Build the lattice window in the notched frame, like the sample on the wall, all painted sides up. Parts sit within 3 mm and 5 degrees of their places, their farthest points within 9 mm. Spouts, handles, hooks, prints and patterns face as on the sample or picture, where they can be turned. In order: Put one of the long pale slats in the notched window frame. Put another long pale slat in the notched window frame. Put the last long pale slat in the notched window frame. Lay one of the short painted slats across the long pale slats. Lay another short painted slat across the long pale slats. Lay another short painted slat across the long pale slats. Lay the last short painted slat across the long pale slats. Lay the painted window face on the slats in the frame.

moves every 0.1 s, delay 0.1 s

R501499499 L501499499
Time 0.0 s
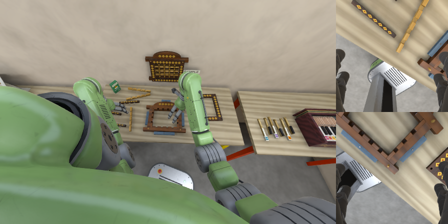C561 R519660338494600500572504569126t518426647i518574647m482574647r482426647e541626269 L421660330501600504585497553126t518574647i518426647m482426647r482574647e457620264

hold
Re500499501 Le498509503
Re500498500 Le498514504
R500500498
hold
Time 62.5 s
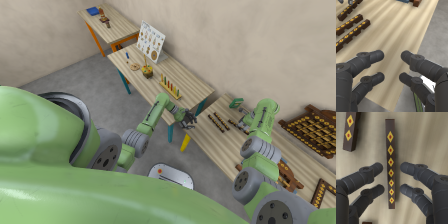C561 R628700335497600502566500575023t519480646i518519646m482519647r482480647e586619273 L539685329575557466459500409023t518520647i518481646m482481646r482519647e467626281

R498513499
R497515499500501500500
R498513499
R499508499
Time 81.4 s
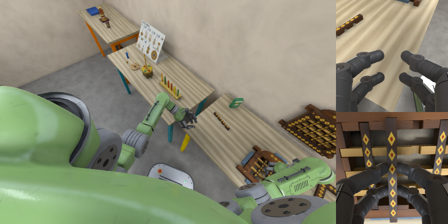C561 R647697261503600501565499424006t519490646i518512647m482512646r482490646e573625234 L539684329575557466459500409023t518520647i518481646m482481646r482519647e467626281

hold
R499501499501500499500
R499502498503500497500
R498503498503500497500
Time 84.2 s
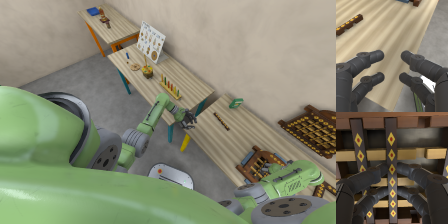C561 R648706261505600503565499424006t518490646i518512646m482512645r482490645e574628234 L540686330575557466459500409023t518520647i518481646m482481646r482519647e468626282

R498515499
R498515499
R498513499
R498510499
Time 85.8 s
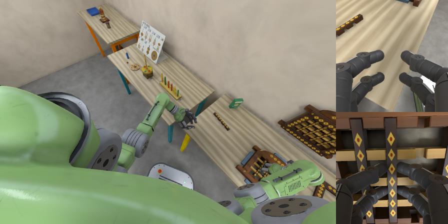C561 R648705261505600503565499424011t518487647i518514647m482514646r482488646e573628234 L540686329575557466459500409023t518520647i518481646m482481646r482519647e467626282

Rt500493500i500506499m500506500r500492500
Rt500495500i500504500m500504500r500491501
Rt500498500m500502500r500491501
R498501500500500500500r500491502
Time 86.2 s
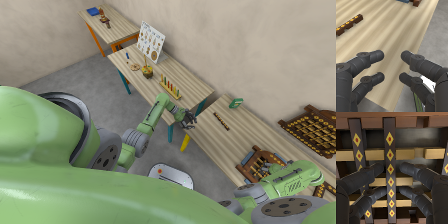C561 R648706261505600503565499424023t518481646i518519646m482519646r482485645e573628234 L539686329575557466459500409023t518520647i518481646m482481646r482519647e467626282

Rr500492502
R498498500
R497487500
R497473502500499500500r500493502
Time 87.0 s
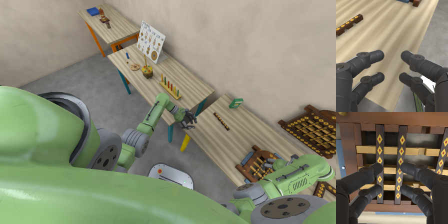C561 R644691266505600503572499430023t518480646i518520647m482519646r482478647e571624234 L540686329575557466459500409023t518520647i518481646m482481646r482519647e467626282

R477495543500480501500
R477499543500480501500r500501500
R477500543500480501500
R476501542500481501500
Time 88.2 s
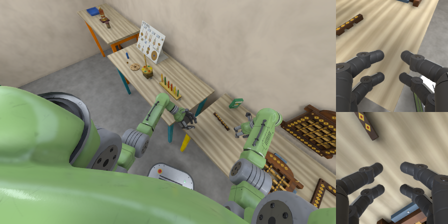C561 R615691320501600503600499510023t518480646i518520647m482519646r482480647e571621254 L539686329575557466459500409023t518520647i518481646m482481646r482519647e467626281

R477500542501480501500
R476501542500481501500
R477505542500481500500
R478512540501482500500
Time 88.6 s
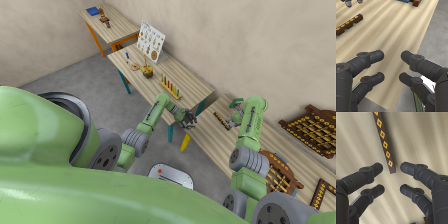C561 R605692338499600502593500537023t518480646i518520647m482519646r482480647e572618267 L539685329575557466459500409023t518520647i518481646m482481646r482519647e467625281

R484519530501486500500
R490523518501491500500
R495518506
hold
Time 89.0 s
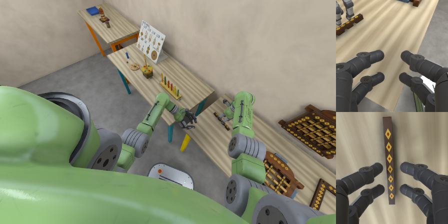C561 R600699346498600502587500550023t518480646i518520647m482519646r482480647e572618274 L539685329575557466459500409023t518520647i518481646m482481646r482519647e467625281

hold
hold
hold
hold
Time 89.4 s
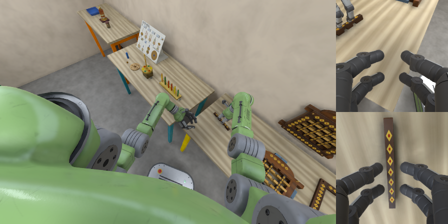C561 R600700347498600503587500550023t518480646i518520647m482519646r482480647e572618275 L539685329575557466459500409023t518520647i518481646m482481646r482519647e467625281

R499506500
R499513501500499500500
R498516500
R498513499
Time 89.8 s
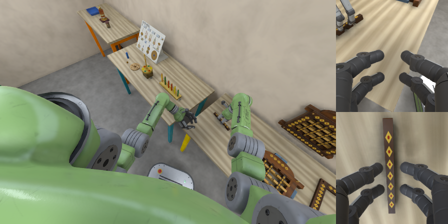C561 R600703347498600503586500550023t518480646i518520647m482519646r482480647e573618276 L539685329575557466459500409023t518520647i518481646m482481646r482519647e467625281

R498508499
hold
hold
hold
hold
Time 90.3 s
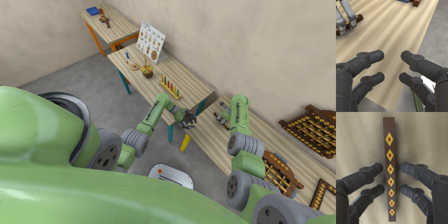C561 R599706347498600503586500550023t518480646i518520647m482519646r482480647e573619277 L539685329575557466459500409023t518520647i518481646m482481646r482519647e467625281

Rt500502500i500497500m500498500r500503500
Rt500504500i500495500m500496500r500505500
Rt500504500i500495500r500505500
Rt500504501i500495500m500496501r500505500
Rt500504501i500495500m500496501r500505500
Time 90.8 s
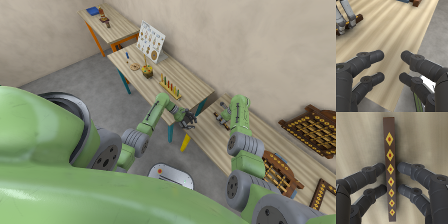C561 R599706347498600503586500550015t518484646i518515647m482516646r482485647e573619277 L539685329575557466459500409023t518520647i518481646m482481646r482519647e467625281

Rt500505500i500495500m500496500r500506500
Ri500499500m500494500r500503500
Rt500507497i500491496m500491496r500509496
Rt500518491i500474486m500474487r500525486
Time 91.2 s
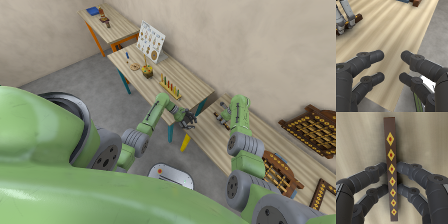C561 R599706347498600503586500550009t518488647i518513647m482513647r482488647e573619277 L539685329575557466459500409023t518520647i518481646m482481646r482519647e467625281

Rt500528483i500461474m500462474r500538474
Rt500530481i500458470m500459471r500541470
Rt500529482i500459471r500540472
Rm500460472
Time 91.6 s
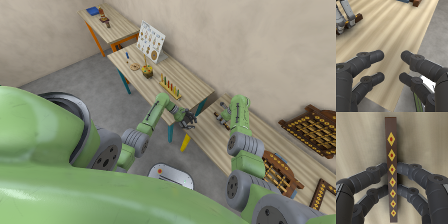C561 R599706347498600503586500550006t518490646i518512646m482512646r482490646e573619277 L539685329575557466459500409023t518520647i518481646m482481646r482519647e467625281

Rt500528483
hold
R499497499
R499485499
R500470498
R505459491500503500500
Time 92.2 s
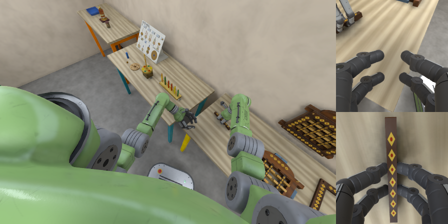C561 R599701347498600503586500550006t518490646i518512646m482512646r482490646e572618275 L539685329575557466459500409023t518520647i518481646m482481646r482519647e467625281

R510458480500508500500
R517469467500513500500
R523484457499517500500
R526495451499520500500e500509468 Le501499501
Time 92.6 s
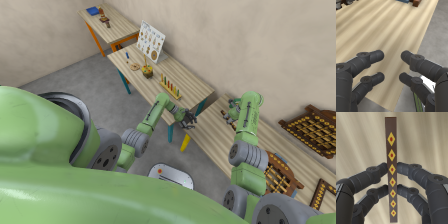C561 R606688336499600504593499536006t518490646i518512646m482512646r482490646e572618265 L540685329575557466459500409023t518520647i518481646m482481646r482519647e467625281

R527499450499521500500
R526501451499520500500
R526501452500520500500
R526500451500520500500
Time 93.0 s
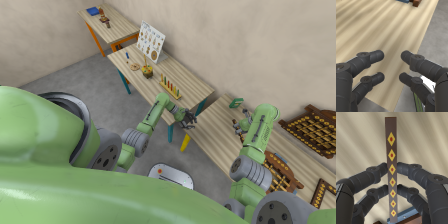C561 R616688319500600504599500512006t518490646i518512646m482512646r482490646e571620255 L539685329575557466459500409023t518520647i518481646m482481646r482519647e467625282

R526500451499520500500
R526501451499520500500
R526501452499520499500
R526501452499520499500
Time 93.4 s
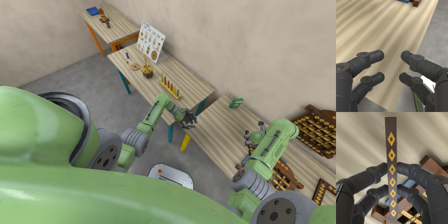C561 R628689297501600504598500479006t518490646i518512646m482512646r482490646e570622243 L539685329575557466459500409023t518520647i518481646m482481646r482519647e467625282

R526500452499520499500
R526501452499520500500
R526500452499520500500
R526500452500520499500
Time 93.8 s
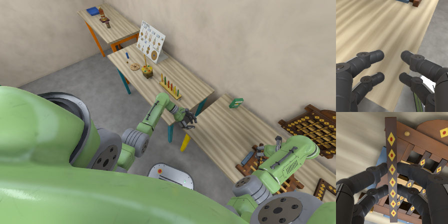C561 R640689278502600503588500453006t518490646i518512646m482512646r482490646e572621238 L539685329575557466459500409023t518520647i518481646m482481646r482519647e467625282

R526501452500519499500
R526504452499519499500
R525508454499519499500
R518516464499515499500
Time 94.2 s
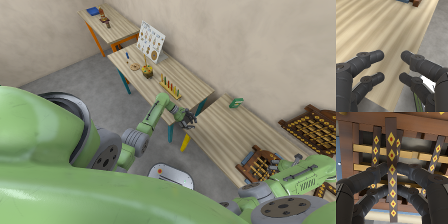C561 R651691259503600502572499430006t518490646i518512646m482512646r482490646e576622234 L539685329575557466459500409023t518520647i518481646m482481646r482519647e467625282

R511521477499510500500
R505515489
R501505497500501499500
R499500500
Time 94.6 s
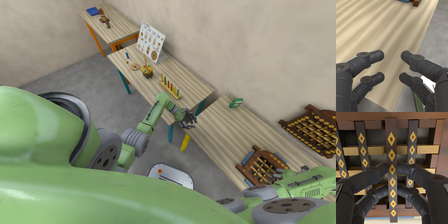C561 R654697253503600501565499424006t518490646i518512646m482512646r482490646e578623234 L539685329575557466459500409023t518520647i518481646m482481646r482519647e467625282

hold
hold
R497501502501500498500
R495502504502500497500
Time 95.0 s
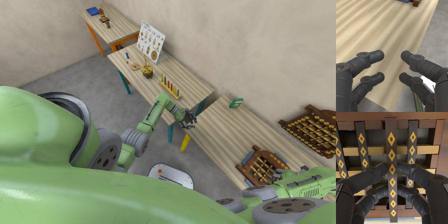C561 R654698253504600502565499424006t518490646i518512646m482512646r482490646e577623233 L539685329575557466459500409023t518520647i518481646m482481646r482519647e467625282

R495503503
R497503501
R499504500500500499500
R499503500
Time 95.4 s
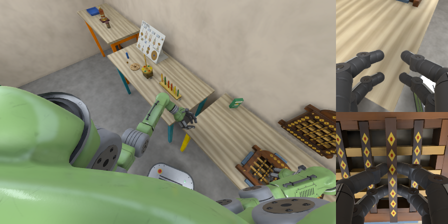C561 R653700254506600503565498424006t518490646i518512646m482512646r482490646e575624233 L540685329575557466459500409023t518520647i518481646m482481646r482519647e467625282

R499502499501500499500
R498502499
R498503499
R499502499499500501500
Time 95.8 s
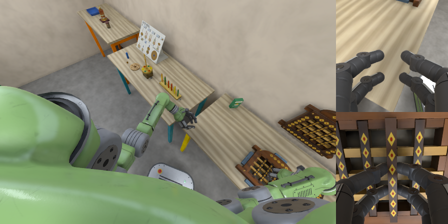C561 R653701254507600504565498424006t518490646i518512646m482512646r482490646e575625233 L539685329575557466459500409023t518520647i518481646m482481646r482519647e467625282

hold
R500502500498500502500
R500503500
R499504500
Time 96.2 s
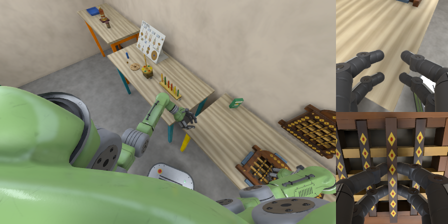C561 R653701254505600502565498424006t518490646i518512646m482512646r482490646e576625233 L540685329575557466459500409023t518520647i518481646m482481646r482519647e467625282

hold
R499500500500500500500
hold
Rt500527484i500458470
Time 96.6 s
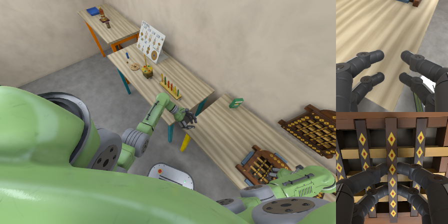C561 R653702254505600501565498424006t518490646i518512646m482512646r482490646e577625234 L540685329575557466459500409023t518520647i518481646m482481646r482519647e467625282

R499501499
R499504499
R499507499
R499509500
R499511500
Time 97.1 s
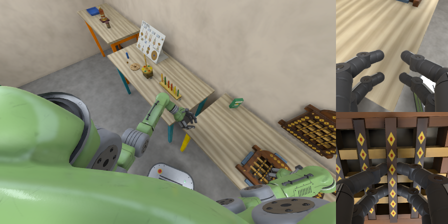C561 R653703254505600502565498424006t518490646i518511646m482512646r482490646e577625234 L540685329575557466459500409023t518520647i518481646m482481646r482519647e467625282

R499512500i500459472
R499511500
R498514500t500529482
R498515500
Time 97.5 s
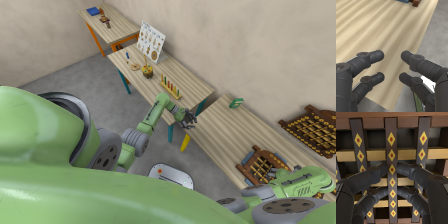C561 R655705254505600502565498424006t518490646i518511646m482511646r482490646e580626234 L540685330575557466459500409023t518520647i518481646m482481646r482519647e468625282

R498516500
hold
R498512499
R498508499
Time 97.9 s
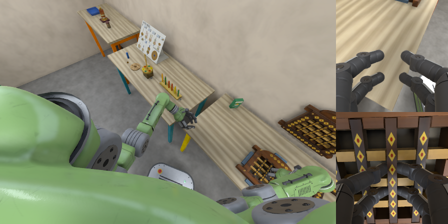C561 R655705255504600502565498424006t518490646i518512646m482512646r482490646e581625235 L540685330575557466459500409023t518520647i518481646m482481646r482519647e469625283

R498505500
R498502500
hold
hold
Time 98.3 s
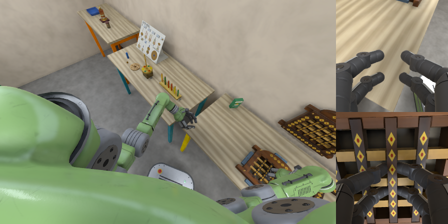C561 R653705254504600501565499424006t518490646i518512646m482512646r482490646e578625234 L540685329575557466459500409023t518520647i518481646m482481646r482519647e467625282

hold
Rt500515493i500477489m500477489r500522489
Rt500499500i500499500m500499500r500501500
Ri500501500m500501500r500499500
Rt500499500m500501500r500499500
Rt500499499i500501499m500501499r500498499
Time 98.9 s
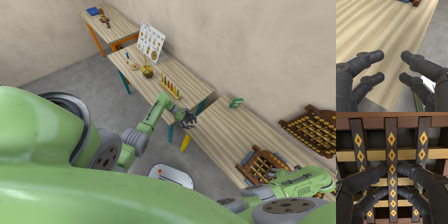C561 R653705254504600502565498424011t518487646i518514647m482514647r482489646e578625234 L540685329575557466459500409023t518520647i518481646m482481646r482519647e467625282

Rt500498499i500501499m500502499r500497499
Rt500491500i500508500m500509500r500488500
Rt500486501i500515500m500517500r500480500
Rt500483501i500518500m500525500r500471500
Rt500487501i500520501m500527501r500469502
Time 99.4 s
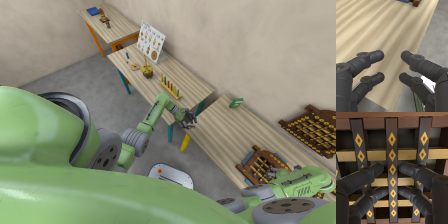C561 R653705254504600502565498424023t518479646i518518645m482516645r482486644e578625234 L540685329575557466459500409023t518520647i518481646m482481646r482519647e467625282

Rt500486501i500520501m500528501r500469502
Rt500486501i500520501m500527502r500470502
Rt500485501i500520502m500528502r500469502
Rt500484502i500521502m500528503r500469502
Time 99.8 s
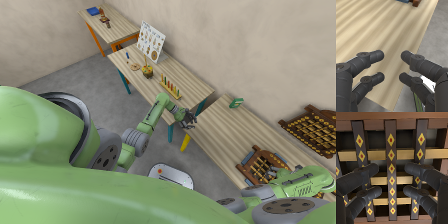C561 R655703254505600501565497424037t518474645i518527644m482526643r482475643e579625234 L540685330575557466459500409023t518520647i518481646m482481646r482519647e468625282

Rt500484502i500520502m500529502r500469502
Rt500483503i500521503m500531503r500467503
R496510499t500482503i500522503m500532503r500466503
Rt500480503i500523503m500534503r500464503
R496504499t500480502i500523502m500536501r500463501 L502497498501501502500
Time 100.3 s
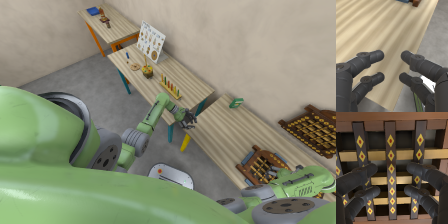C561 R655703255506600502565498424041t518472645i518529645m482526644r482473644e579625234 L540685330575557466459500409023t518520647i518481646m482481646r482519647e468625282

R496494499t500479502i500523502m500537500r500462501 L504493496504503505500
R499482498t500480502i500523502m500537500r500462500 L507488492507506508500
R505470496500499501500t500502500i500494500m500507500e503495500 L508484489509508511500
R518462491t500513499i500484499m500480500r500512500 L508481488509510512500
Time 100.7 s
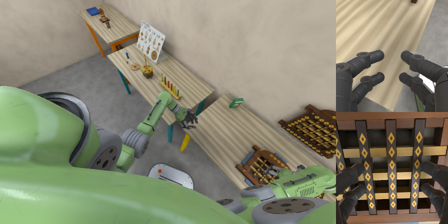C561 R653698254504600501565498424084t518452648i518551648m482560646r482439647e577623233 L541682327568565466454502411023t518520647i518481646m482481646r482519647e468623279

R529469484500498501500t500513499i500484499m500475500r500527501 L507480487510510513500
R537479480500497502500i500491499m500482499r500526500 L508480487510510513500
R541485479500497502500t500503500m500491500r500515500 L509481486510509513500
R538489481499497501500m500496500 L510481487510509513500
